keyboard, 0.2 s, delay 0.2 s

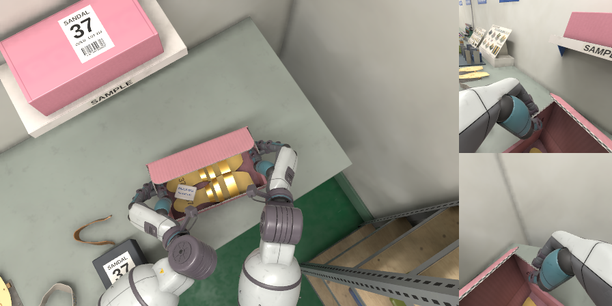R 79 1065 267, -49 70 51, 71 -1 70, 0, tips 23 46 153, 30 65 156, 7 61 152. L -192 1066 163, 0 71 71, 100 -1 0, 0, tips 23 -46 153, 29 -66 154, 6 -61 153. Base. Camera 1245, 0 97 24, 100 0 0

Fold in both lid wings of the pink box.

R> d4 f13 s12 i5 j2 L> d5 f14 s12 i5 j2
